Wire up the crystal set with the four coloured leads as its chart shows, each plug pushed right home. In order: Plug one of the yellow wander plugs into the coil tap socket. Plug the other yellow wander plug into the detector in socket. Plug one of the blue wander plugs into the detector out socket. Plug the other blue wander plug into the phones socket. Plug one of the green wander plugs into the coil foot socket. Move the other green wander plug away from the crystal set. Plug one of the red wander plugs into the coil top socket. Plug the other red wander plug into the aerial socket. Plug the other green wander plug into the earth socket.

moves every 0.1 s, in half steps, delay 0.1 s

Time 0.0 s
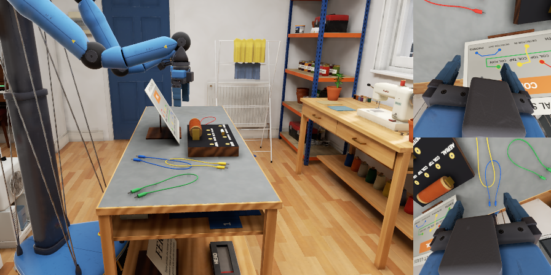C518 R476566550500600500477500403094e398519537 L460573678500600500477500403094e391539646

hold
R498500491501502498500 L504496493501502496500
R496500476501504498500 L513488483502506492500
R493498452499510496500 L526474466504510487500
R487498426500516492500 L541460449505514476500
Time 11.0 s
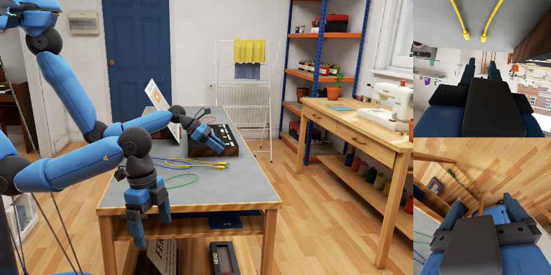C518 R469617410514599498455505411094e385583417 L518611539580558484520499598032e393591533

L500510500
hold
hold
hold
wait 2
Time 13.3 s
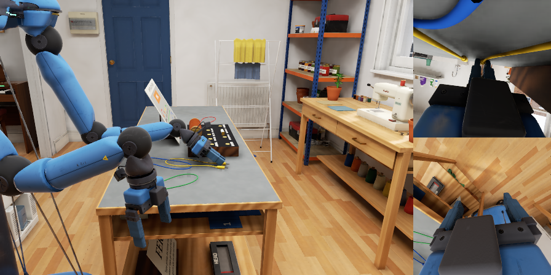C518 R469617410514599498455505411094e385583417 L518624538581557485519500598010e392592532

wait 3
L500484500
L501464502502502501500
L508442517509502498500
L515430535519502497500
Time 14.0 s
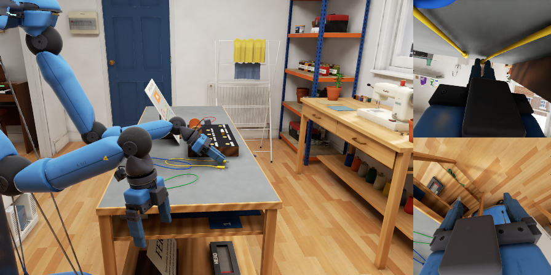C518 R469617410514599498455505411094e385583417 L518618539581557485519498598010e393591532

L527436559540506497500
L537452577557510497500
L540464582569516505500
L536474579577520513500
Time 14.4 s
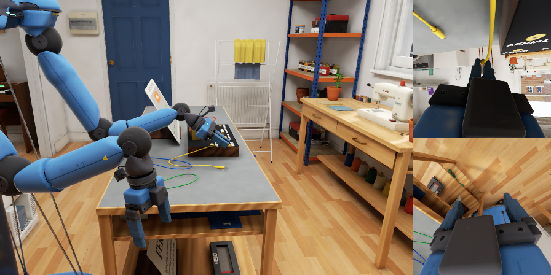C518 R469617410514599498455505411094e385583417 L525606553581558500525465590010e403587536

L528482572577522521500
L517488567574522531500
L503492563568520540500
L493494562560518546500
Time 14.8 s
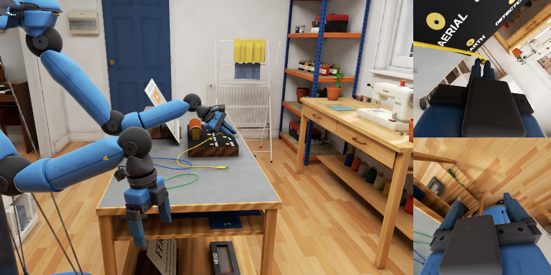C518 R469617410514599498455505411094e385583417 L531602569571566522549430552010e414580538

L482492564551516549500
L472490563541512553500
L464488561533508553500
L457486559527504551500
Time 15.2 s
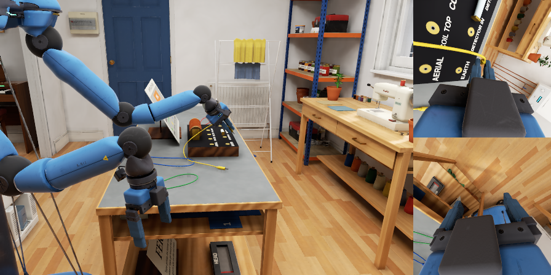C518 R469617410514599498455505411094e385583417 L526601583548577542578441520010e423571541

L449484556521502552500
L444482553515498550500
L440482550511496551500
L438488545507494548500
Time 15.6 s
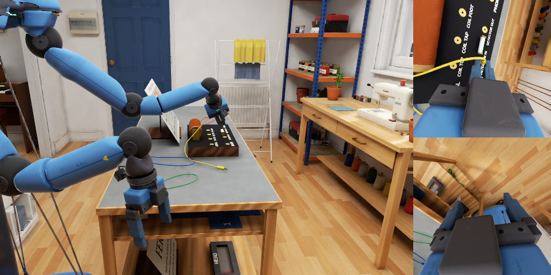C518 R469617410514599498455505411094e385583417 L515597595517582554595473512010e430563544

L444504536504494538500
L457522528500494529500
L477534514500496516500
L493538504
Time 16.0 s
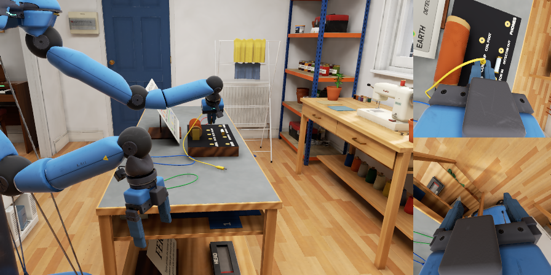C518 R469617410514599498455505411094e385583417 L505599602494582556599497515010e432558547

L498528499
L501512498
R498498499
L500500500
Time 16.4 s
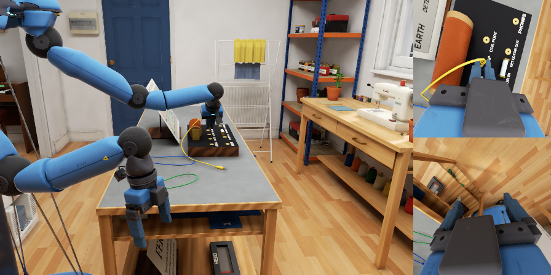C518 R469617410514599498455505411094e385583417 L504605603491582556599500516010e432558547

hold
hold
hold
L499504496
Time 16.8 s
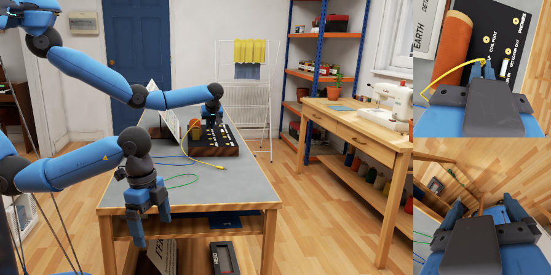C518 R469617410514599498455505411094e385583417 L504605603492582556599499516010e432558547

L500510494501500502500
L499514496
L501514498
L498514499
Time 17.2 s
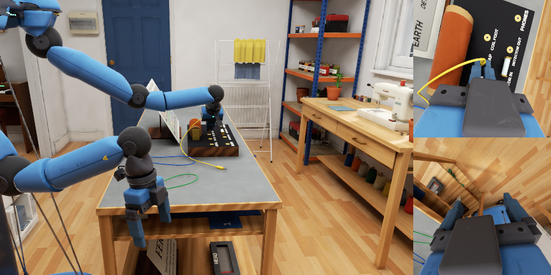C518 R469617410514599498455505411094e385583417 L504608602491582557599500516010e433558546

L500510500
L500506500
hold
hold
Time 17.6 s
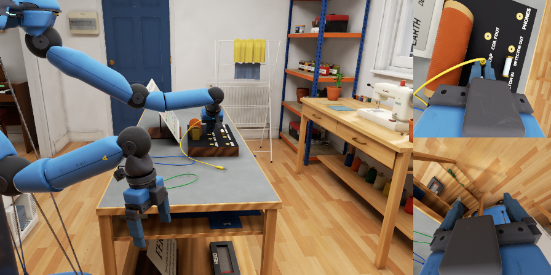C518 R469617410514599498455505411094e385583417 L504609602491582557599500516010e433558546

L500512500
L500520500
L500524500
L500524500
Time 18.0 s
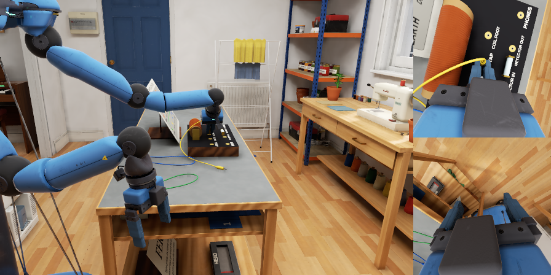C518 R469617409514599499455505411094e385583417 L504610602491581558599500516010e433557546

L500530500
L500532500
L501526498
L500524500
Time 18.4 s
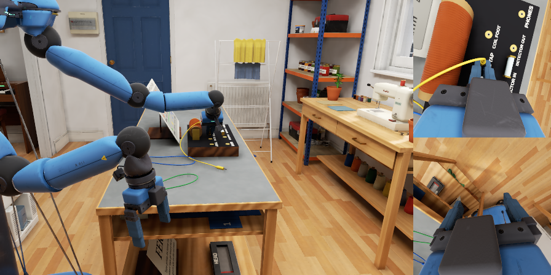C518 R469617409515599499455505411094e385583417 L504611602491581559599500516010e433557546

L500516500
L500508500494502500514
L500504500
hold
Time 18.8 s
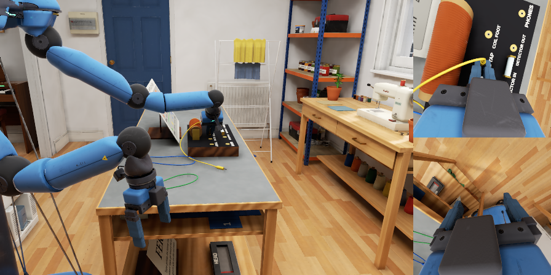C518 R469617410514599498455505411094e385583417 L504612602491582557599500515016e433558546

hold
hold
hold
hold
hold
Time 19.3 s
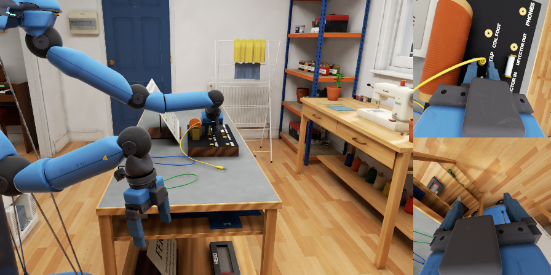C518 R469617410514599498455505411094e385583417 L504612602491582556599500515024e433558547

L501480490
L503458480
L505436468
L505424460
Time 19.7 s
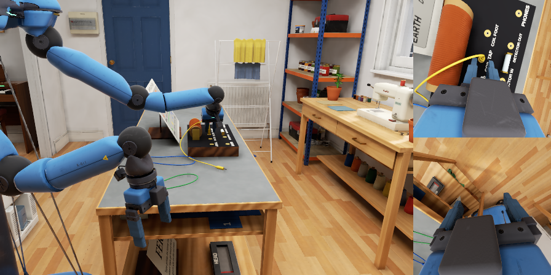C518 R469617410514599498455505411094e385583417 L505604598492582556599500515024e432559544

L505434468
L503456480
L501480490
hold
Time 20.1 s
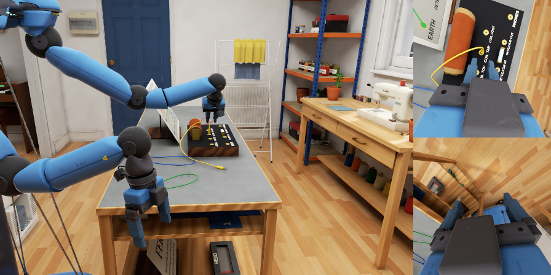C518 R469617410514599498455505411094e385583417 L506593592492582556599500515024e434558542

hold
hold
L500498500
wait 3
L504500487496496493500
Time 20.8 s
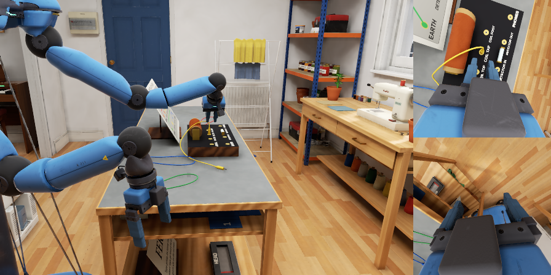C518 R469617410514599498455505411094e385583417 L506593592491582556599500515024e434558542

L510500472488492484508
L514502448480490476500
L517502430472486467500
L520504422467484464500
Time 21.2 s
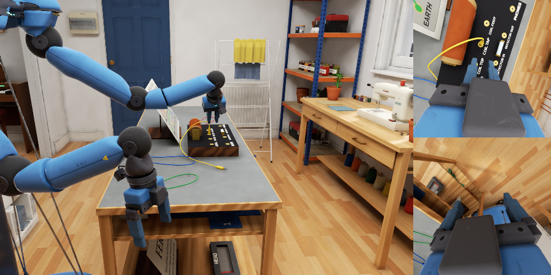C518 R469617410514599498455505411094e385583417 L508594586498587549597491521024e432560541

L519504424465486463500
L515510425462486465500
L512516428460484464500
L511522432460484466500
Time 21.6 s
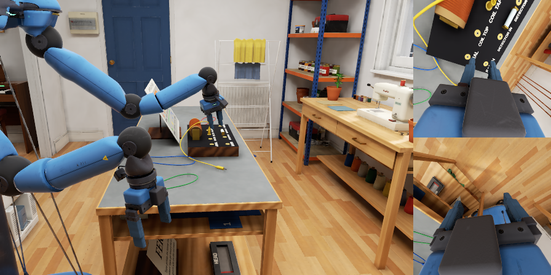C518 R469617410514599498455505411094e385583417 L511595569519595525589472536032e427567539

L510526434459484468500
L510528434457486469500
L508528434454486471500
L506526433454484473500
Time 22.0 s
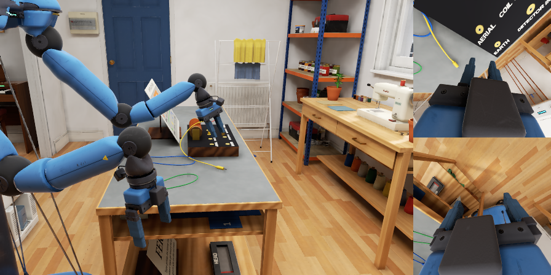C518 R469617410514599498455505411094e385583417 L514601552543590496574467559032e415579538

L506522435453484475500
L504520435451486476500
L502518434448486477500
L500514440449486482500
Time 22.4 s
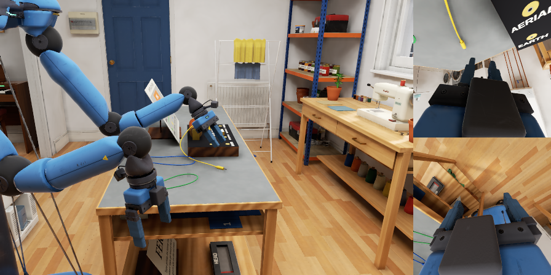C518 R469617410514599498455505411094e385583417 L515606537560574471561480577032e404586536

L500514448452486485500
L499522465468490489500
L499526481483496493500
L500520492492498498500
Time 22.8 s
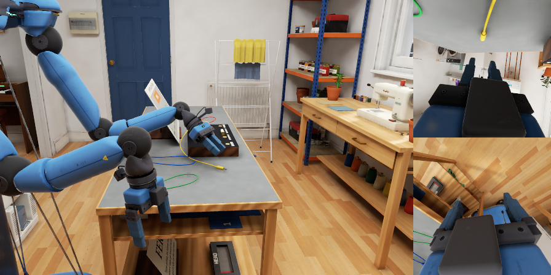C518 R469617410514599498455505411094e385583417 L515610528570558458553498585032e397590534

L501512498
L500504500
hold
hold
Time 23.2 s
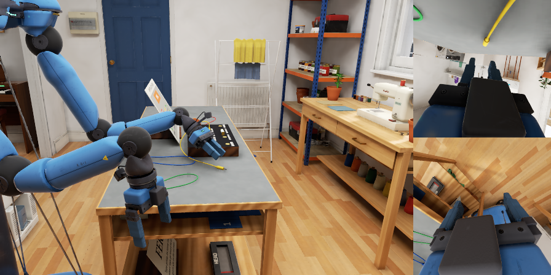C518 R469617410514599498455505411094e385583417 L515612527570556457552500585032e397590534

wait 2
L500514500
L502530501
L502542501501500502500
L502544501
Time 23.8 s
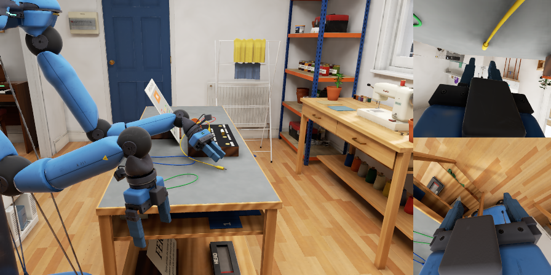C518 R469617410514599498455505411094e385583417 L515617527570557457552500585032e397590534

L500534500
L498522501
L498510501
L500502500
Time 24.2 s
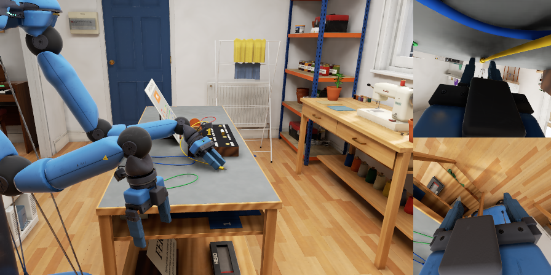C518 R469617410514599498455505411094e385583417 L515624527570557457552500585032e396590534

hold
L500500500500500500468
hold
hold
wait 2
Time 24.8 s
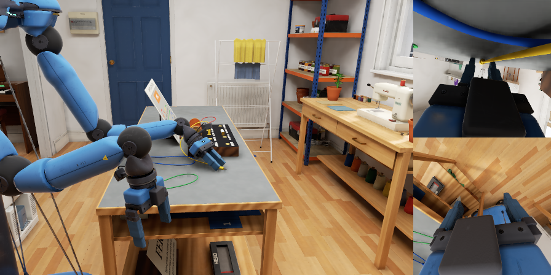C518 R469617410514599498455505411094e385583417 L515624527570557457552500585032e396590534

hold
hold
hold
hold
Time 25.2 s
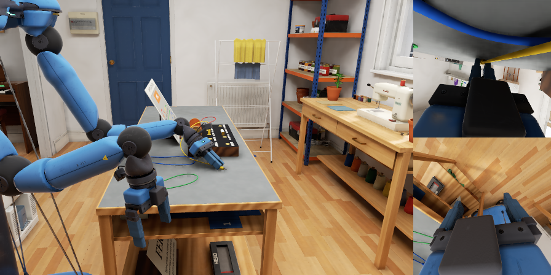C518 R469617410514599498455505411094e385583417 L515624527570557457552500585011e396590534

hold
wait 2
L500484500
L501464502502502499500
L507448519520508495500
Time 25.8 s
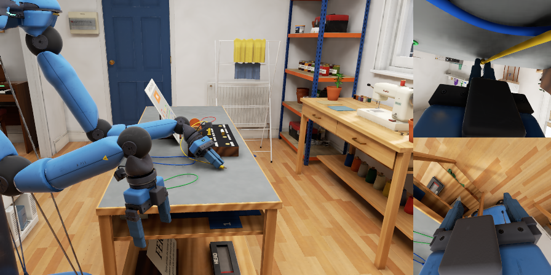C518 R469617410514599498455505411094e385583417 L515620527570557457553499585010e397590534

L516442538540516490500
L524452556558524487500
L528466570570528486500
L528474578577532490500
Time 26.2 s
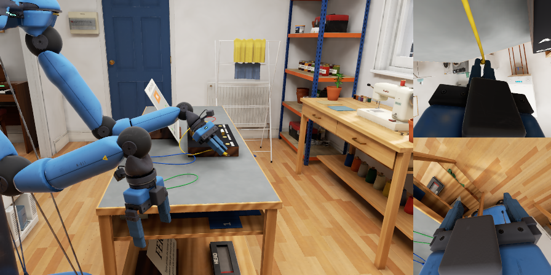C518 R469617410514599498455505411094e385583417 L520610539570566471564462567010e403586537

L524476579578534495500
L519474580577536499500
L516472583576538504500
L512472584576538511500
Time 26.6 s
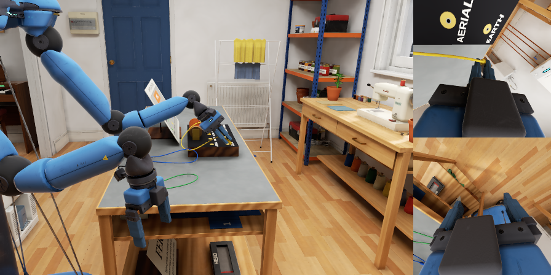C518 R469617410514599498455505411094e385583417 L525604557566575494575436515010e412580540

L506472583574538517500
L498472582571538522500
L493472585567536527500
L487476586566536533500
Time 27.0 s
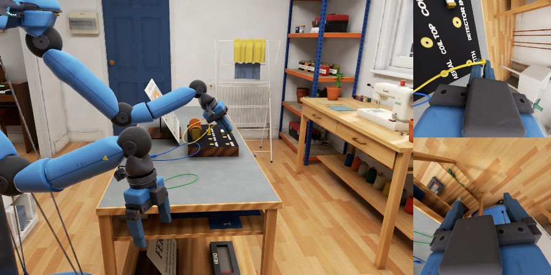C518 R469617410514599498455505411094e385583417 L525598576555581519580455460010e419574543

L481482582560536537500
L479502569549528534500
L482524551536520529500
L489538526520512518500
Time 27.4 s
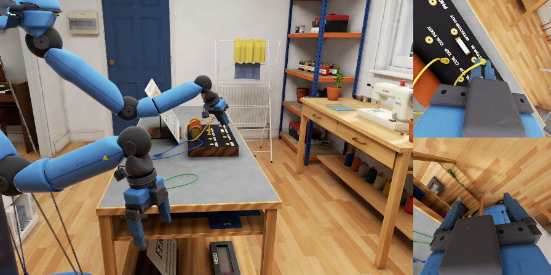C518 R469617410514599498455505411094e385583417 L522598590543582538575492434010e423570545

L496536507
L498526499
L501514498
hold
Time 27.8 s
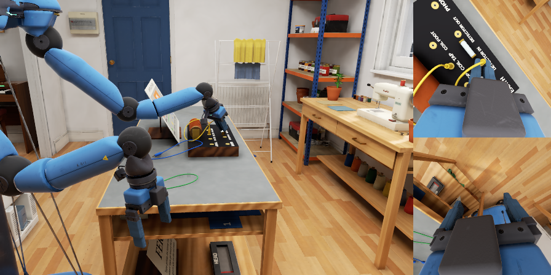C518 R469617410514599498455505411094e385583417 L521605592540582541572500431010e423570545

hold
hold
hold
hold
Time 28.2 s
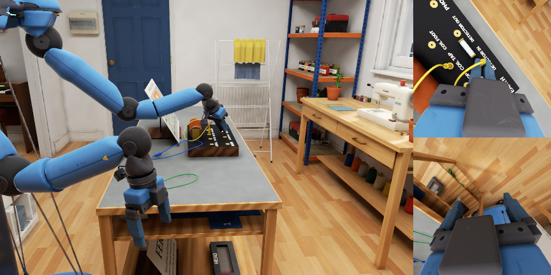C518 R469617410514599498455505411094e385583417 L521605592540582541572499431010e423570545

L498504499
L498510499501500498500
L498512499
L499512502
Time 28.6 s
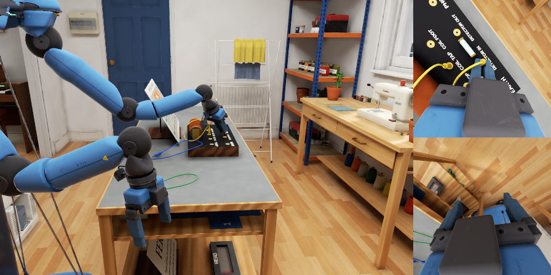C518 R469617410514599498455505411094e385583417 L521607592541582541572499431010e422571545

L499512502
L500510500
hold
hold
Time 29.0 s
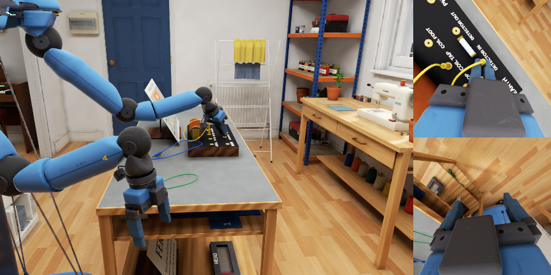C518 R469617410514599498455505411094e385583417 L521608592541581541572499431010e422572545

L500512500
L500520500
L500524500
L498526499
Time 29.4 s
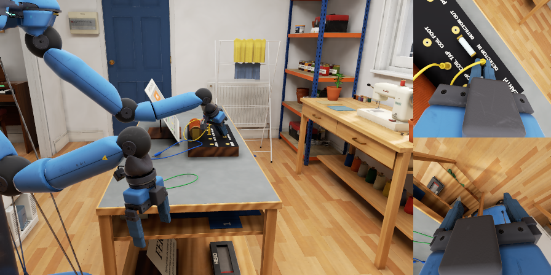C518 R469617409514599499455505411094e385583417 L521610592541581542572499431010e421572545

L498530499
L498534499
R503502503
L498524499
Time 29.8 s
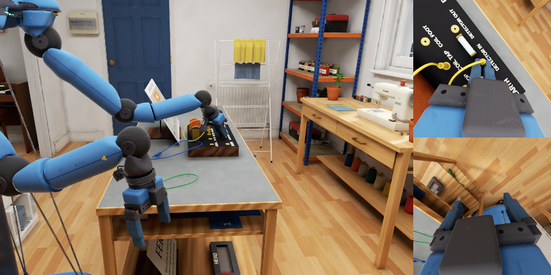C518 R469617409514599499455505411094e385583417 L521611592542580543572499431010e421572544

L500516500
L500508500496500505514
L500504500
hold
hold
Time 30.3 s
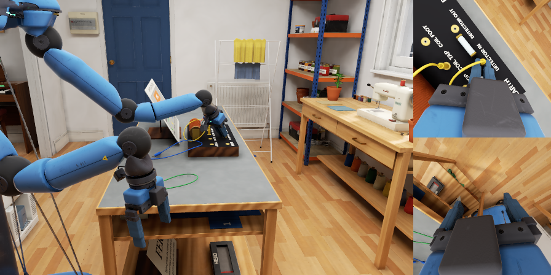C518 R469617410514599498455505411094e385583417 L521611592541581542572499431010e421572544

L499500502498500499500
hold
hold
hold
